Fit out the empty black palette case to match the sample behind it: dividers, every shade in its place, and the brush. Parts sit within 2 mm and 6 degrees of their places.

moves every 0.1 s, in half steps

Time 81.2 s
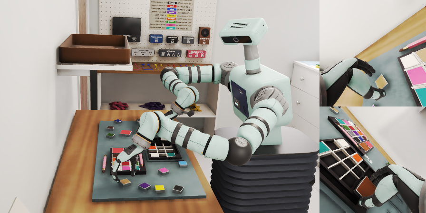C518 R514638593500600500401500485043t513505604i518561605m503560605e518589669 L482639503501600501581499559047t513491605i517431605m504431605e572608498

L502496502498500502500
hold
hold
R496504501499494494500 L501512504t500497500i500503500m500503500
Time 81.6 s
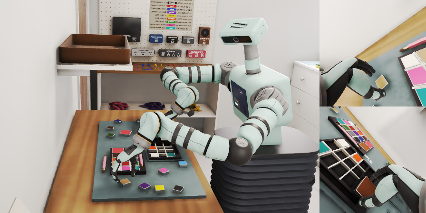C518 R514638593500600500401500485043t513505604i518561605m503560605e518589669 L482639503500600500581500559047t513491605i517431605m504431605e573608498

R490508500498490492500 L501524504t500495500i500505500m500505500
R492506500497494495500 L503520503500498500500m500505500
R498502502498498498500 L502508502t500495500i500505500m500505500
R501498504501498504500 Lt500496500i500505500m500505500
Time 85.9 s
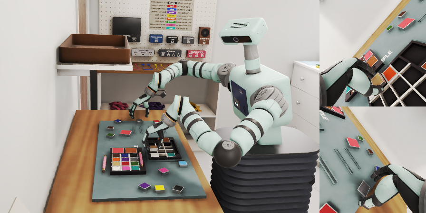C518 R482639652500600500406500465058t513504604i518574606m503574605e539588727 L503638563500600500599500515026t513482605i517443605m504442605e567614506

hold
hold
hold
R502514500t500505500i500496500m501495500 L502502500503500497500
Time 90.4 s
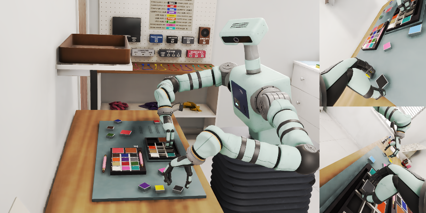C518 R519638573500600500515500401026t513517604i518556606m504556606e520601668 L526639496500600500594500465046t513490605i517431605m503432605e620605485

hold
R503496503 L501496506
R501496506
hold
L502496502
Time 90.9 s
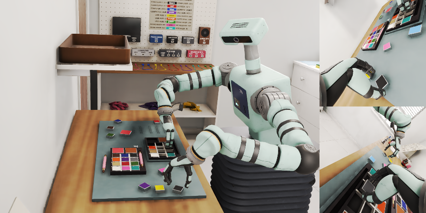C518 R518638573500600500515500401026t513517604i518556606m504556606e520601669 L526639497500600500594500465046t513490605i517431605m503432605e620605485

hold
R502498502502498500500
R504504499505494497500
R503508497507492496500
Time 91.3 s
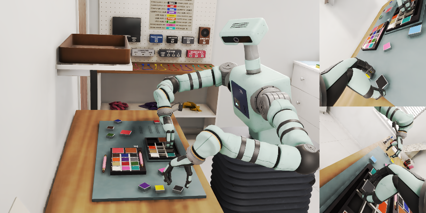C518 R519639573501600503518502402026t513517604i518556606m504556606e520601667 L526639497500600500594500465046t513490605i517431605m503432605e620605485

R502504500
R502500502500498500500
R502500502496500501500
R502498502495500503500
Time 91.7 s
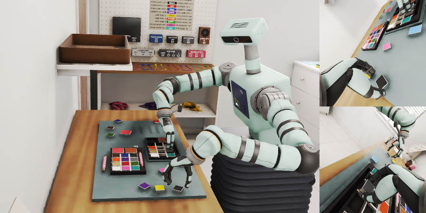C518 R519640573502600503519502402026t513517604i518556606m504556606e520601666 L526639497500600500594500465046t513490605i517431605m503432605e620605485

R503500503493500506500
R503500503493500506500
R503500503
hold
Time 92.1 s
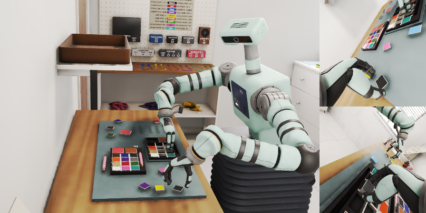C518 R519641573498600499519499402026t513517604i518556606m504556606e520603668 L526639497500600500594500465046t513490605i517431605m503432605e620605485

hold
hold
R500496502500492498500t500503500i500498500m500499500 L503512503t500496500i500505500m500505500
R500496502500488498500t500499500i500499500m500499500 L503526503
R502496502500492500500i500501500m500501500 L502520502t499496500i500505500m500505500
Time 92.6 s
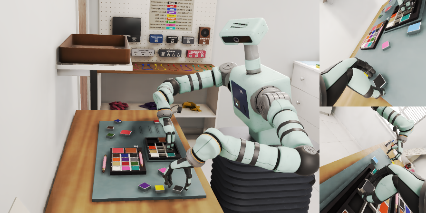C518 R519641573499600498524499403028t514516605i518557606m504556606e520603668 L526642497500600500594500465040t513487605i517435605m504435605e620607485

Rt500499500i500502500m500502500 L502508502t499495500i500505500m500505500
Rt500498500i500503500m500503500 Lt500495500i500505500m500505500
Rt500497500i500503500m500503500 Lt500495500i500505500m500505500
Rt500492499i500511499m500510499 Lt500494500i500505500m500505500
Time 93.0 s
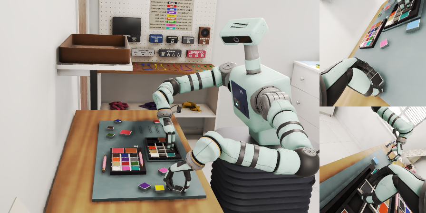C518 R519641573499600499525499403033t513514605i518559606m503559606e520603668 L526644497500600500594500465029t513482605i517440605m504441606e620608485

Rt499488500i500515499m500515499 Lt500497500i500506500m500506500
R501484504500506500500t499487500i500515499m500516499 Lt500496499i500502499m500501499
R499472504500512500500t500493500m500510500 Lt500493498i500502499m500501499
R485472516500512500500t500498500
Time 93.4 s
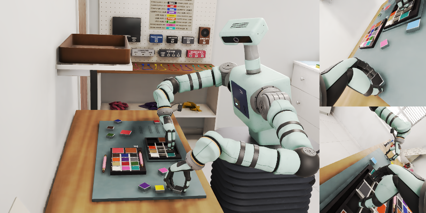C518 R519638573499600499521499402062t513501605i518576605m503576605e520601668 L526644497500600500594500465027t513481605i517442605m503442606e620608485

R464476530500510500500 L502494502t500494499
R433486551500512500500 L500480502i500503499
R411494571500516500500 L499464506
R401496579502518500500 L499460523500496500500
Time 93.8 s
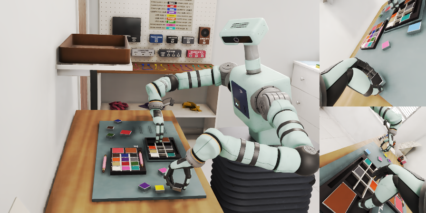C518 R505635583499600499511499401063t513501605i518577605m503577605e519599677 L526640497500600500594500465027t513481605i517442605m503441606e620605485

R399498579502518500500 L497464544500492500500
R400498577500518500500 L494476577500486500500
R402498575500518500500 L490490606502482500500e467490497
R413504568502516500500 L490496621502480500500e447506501
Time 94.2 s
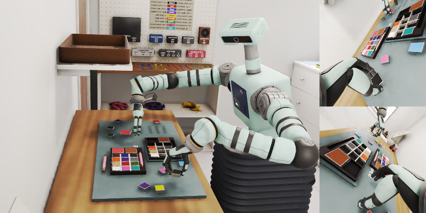C518 R482635600500600499497499400063t513502605i518577605m503577605e520598685 L525636513500600500597500475027t513481605i518442605m503441606e616600484

R428512557502514502500 L488496623500480502500e429512505
R449512540500510502500 L488496623500480502500e413524513
R469510527500506502500 L488496623502480502500e397536525
R486504513 L488494623502480502500e384540540
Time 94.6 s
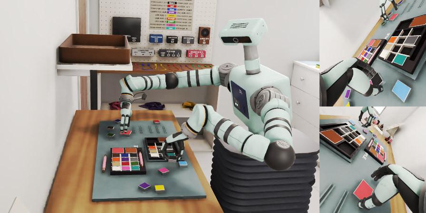C518 R470638610500600500490500401063t513502605i518577605m503577605e520599686 L522636540500600500600500490027t513481605i518442605m503441606e598605486

L488494625502480500500e373538554
R502496502 L488494625500480500500e368530570
L490496621500480502500e374520581
L490500606500482502500e397512580
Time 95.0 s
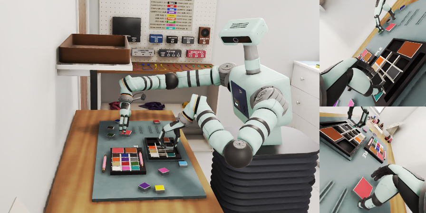C518 R469639610500600500489500401063t513502605i518577605m503577605e520599686 L519636566500600500600500506027t513481605i518442605m503441606e570611501

L492506588500484500500
L495508562502488500500
L499508541502494500500
L500502520
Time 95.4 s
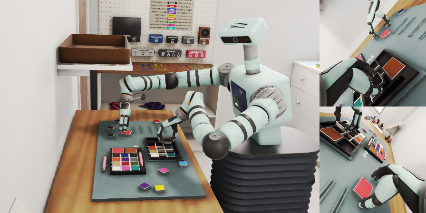C518 R469639610500600500489500401063t513502605i518577605m503577605e520599686 L517638581500600500599500515027t513481605i518442605m503441606e557611514

hold
hold
hold
hold
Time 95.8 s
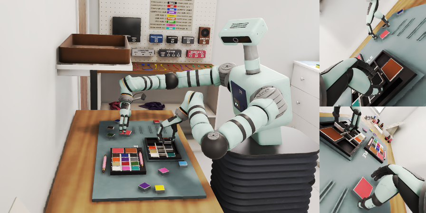C518 R469639610500600500489500401063t513502605i518577605m503577605e520599686 L517638582500600500599500515027t513481605i518442605m503441606e557611514

hold
R504496499 L502498500
hold
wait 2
R502512502t500505500i500494500m500495500 L504502501502500498500
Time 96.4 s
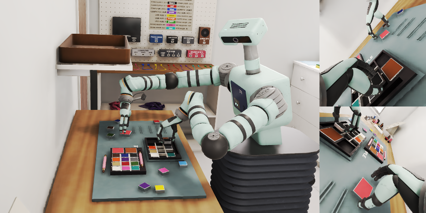C518 R470639610500600500489500401063t513502605i518577605m503577605e520599686 L517638582500600500599500515027t513481605i518442605m503441606e557611514

R502526502500502500500 L504508501503500495500
R502522500i500494500m500495500 L502506500
R502510500500500500500t500504500i500494500m500495500
Rt500504500i500494500m500495500 L502498502497500503500
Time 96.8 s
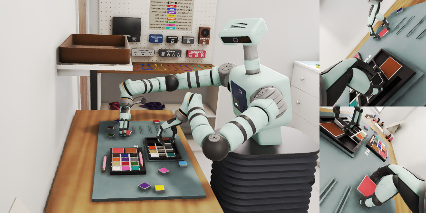C518 R469644610500600500489500401051t513507605i518569605m503571606e520602686 L517640582502600501599498515027t513481605i518442605m503441606e558612514

Rt500504500i500495500m500495500 L504500501493500506500
Rt500504500i500495500m500495500 L504500501493500506500t501495499i500503500m500503499
Rt500499500i499500500m500495500 L503500503495500503500
R502496502t500499500i500501500m500494500
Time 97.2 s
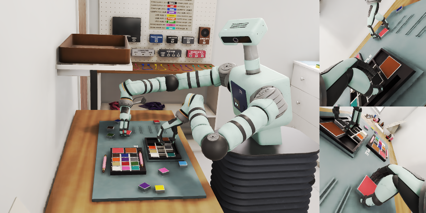C518 R470644610500600500489500401044t513509605i518565605m503565606e520602686 L518641582499600497599502515027t513481605i518442605m503442605e557613515

Rt500504500i500498500m500499500 L502498502498500500500
Rt500507500i500497500
hold
R502494502m500499499 L502496500500502500500t501496499i500502499m500502499
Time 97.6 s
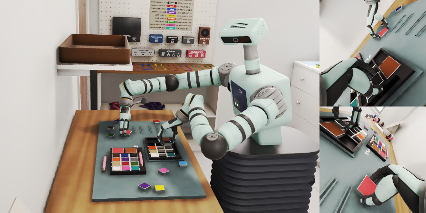C518 R470643610500600500489500401043t513509605i518565605m503565606e520602686 L518641582499600496599502514027t513481605i518442605m503442605e557612515

R502480502i500497500m500498499 L502496500502506500500t500499500i500501500m500501500
R502466500t500504500 L504498499502512502500t500501500i500499500m500499500
R504474499 Lt500501500i500498500m500498500
R504488499 Lt500502500i500498500m500497500
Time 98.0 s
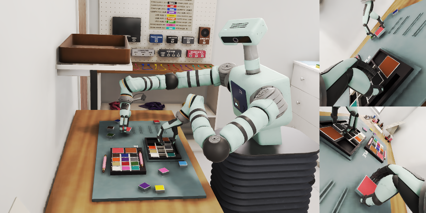C518 R470639610500600500489500401043t513509605i518565606m503565605e520600686 L518641582498600497600502509029t513482605i518440605m503441605e558614514

Lt500503500i500497500m500497500
R504494499 L500496502t500506500i500494500m500494500
R515484493500496500500 Lt499510500i500492500m500492500
R531476483500492500500 L502494502t499508500m500494500
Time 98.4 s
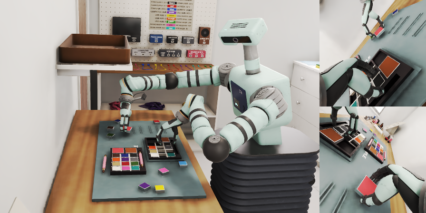C518 R471638609500600500490500400043t513509605i518565606m503565605e520599686 L517641582498600497600502509041t513488605i518434605m503434605e558614514

R556480467500488500500 L504482501498494500500t500503500
R578488454500482500500 L503472497498490500500i500499500
R587494450500480500500 L498472480500498500500t500499500
R585498451500480498500 L493476457500510498500e532504467
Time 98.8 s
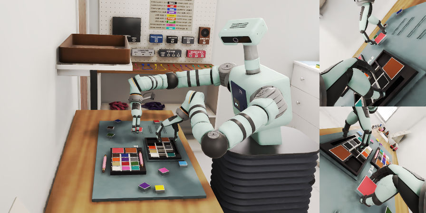C518 R485635600499600500502500400043t513509605i518565606m503565605e520599686 L517637580498600496599502512047t513491605i518431605m503431605e557610513

R576504455500482498500 L485486423500522498500
R563508462500484500500 L479496394502530500500
R547508471500488500500 L476498382502534500500
R531506483500494498500 L476496380500536500500
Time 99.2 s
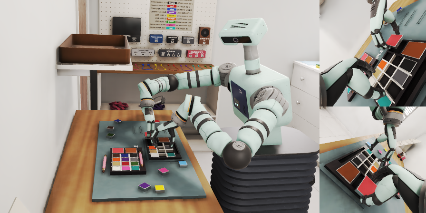C518 R498637592499600501513501401043t513509605i518565606m503565605e520601682 L513635562499600498600501495046t513490605i518431605m503431605e576611498

R517502492 L474496383500536500500e580490456
L474498383500536500500e563494470
R501498504500498500500 L474498383500536500500e545494482
L475496385500536500500e523496491
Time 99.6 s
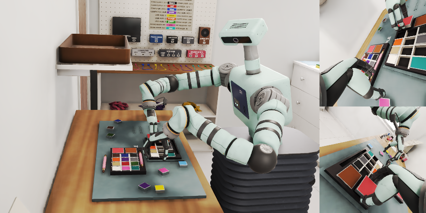C518 R501638590500600501515501401043t513509605i518565606m503565605e520602681 L506635532500600499593500464046t513490605i518431605m503431605e591609490

L477496384500536500500e504498499
L477500386500534500500e483502506
L478504400498530500500
L483512420498526500500
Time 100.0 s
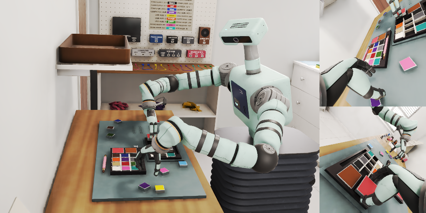C518 R501638590500600501515501401043t513509605i518565606m503565605e520602681 L501636507500600501582501442046t513490605i518431605m503431605e589608490

L488512443498518500500
R502496502 L493508467498512498500
L499502486
L502498498
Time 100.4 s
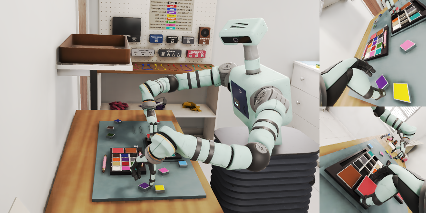C518 R501638590500600501515501401043t513509605i518565606m503565605e520602681 L498639498500600501575501434046t513490605i518431605m503431605e585608492

hold
hold
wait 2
R501496504 L501496504
hold
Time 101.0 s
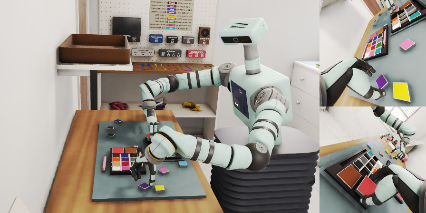C518 R501638591500600501515501401043t513509605i518565606m503565605e520602681 L498639498500600501575500434046t513490605i518431605m503431605e585608492

hold
L503496503
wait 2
R502504500505500493500 L501512504t500495500i500505500m500505500
R502508498510500488500 L501526504
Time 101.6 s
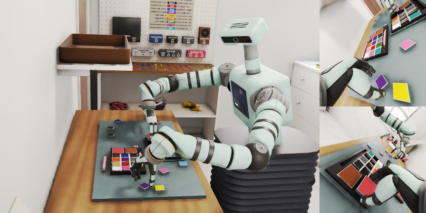C518 R501639590503600502515502401043t513509605i518565606m503565605e520601680 L498640498500600501575500434044t513489605i518432605m503432605e585609492

R500506498508500492500 L500522502i500505500m500505500
R502502500502500498500 L502508502500500502500t500496500i500505500m500505500
R502498502497500503500 Lt500495500i500505500m500505500
R503498503493500506500 L503496503i500505500m500505500
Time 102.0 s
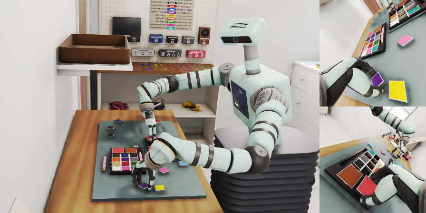C518 R501640590506600505516504401043t513509605i518564606m503565605e519601678 L498644498500600501575501434032t513484605i518439605m503439605e585611493

R503500503493500506500 Lt500495500i500506500m500505500
R503500503495500503500 Lt500495500i500506500m500505500
R503500503 Lt500497499i500502499m500501499
Lt500495499i500502499m500501499
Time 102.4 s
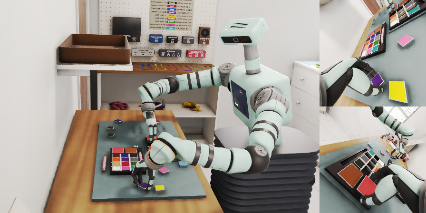C518 R501641590503600501516500401043t513509605i518564606m503565605e520603680 L498644498500600501575501434027t513482605i518443606m503443606e585611493

hold
hold
R502498502500496500500t500504499m500499500 L503478503
R502498502500490498500t500501500i500499500m500499500 L501462506498502500500
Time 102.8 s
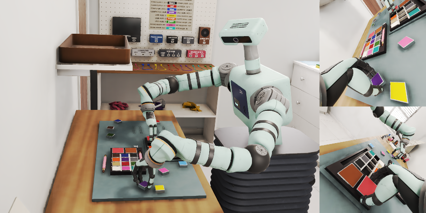C518 R501641590503600501518500402043t513509605i518564606m503565605e520603680 L498641499500600501575501434027t513482605i518442605m503442605e585610492

Rt500499500i500501500m500501500 L505460521498506500500
Rt500499500i500502500m500502500 L508464545500512500500
Rt500499500i500503500m500503500 L514478581500522500500
Rt500498500i500503500m500504500 L518490613500530500500
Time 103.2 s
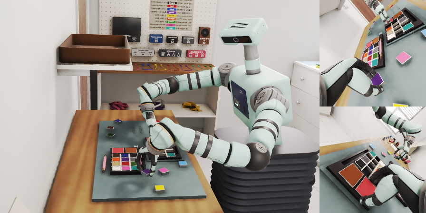C518 R501641590504600501520500402046t513507605i518567606m503566605e520603679 L500636512500600499566500425027t513482605i518442605m503442605e585608492

Rt500494500i500507500m500509500 L521494626502532500500
R500496502t500496500i500507500m500510501 L520496631502534500500
R500484502500504502500t500499500i500507500m500505501 L520496629502536500500
R499472504500512502500i500503500m500501500 L522496628502534500500e458522532
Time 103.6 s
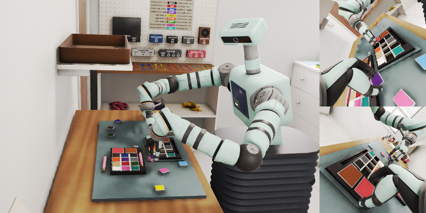C518 R501639590503600501517500402059t513504605i518574606m503575606e520603679 L505636539500600500545500411027t513482605i518442605m503442605e580611495

R490470512498522502500 L522496628502534500500e451524537
R474476520498530502500i500499500 L519496627502534500500e446518543
R454486533500546500500 L518500613502530500500e450516544
R438494542502564500500 L516506593502526500500
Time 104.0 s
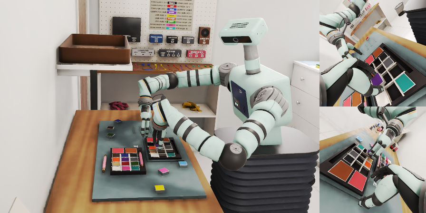C518 R493635595503600500487501401057t513504605i518574606m503574605e520599685 L509636565500600500523500403027t513482605i518442605m503442605e570615503

R434498545500570502500 L513510569500518500500
R432496545500570502500 L508508545500512502500
R432496545500570502500 L505502521
R432496545501570504500
